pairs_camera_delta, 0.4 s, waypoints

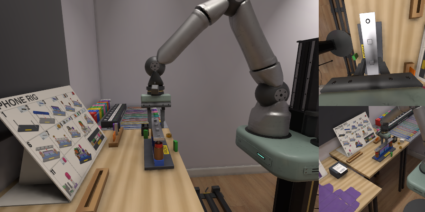R -12 75 688, 2 99 14, -100 3 -8, 35. Base. Camera 1129, -1 -98 -20

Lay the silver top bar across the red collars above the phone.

position x=+0 y=+17 z=+3 grip=-35 | base forward=+0 left=+0 turn_left=+0.0
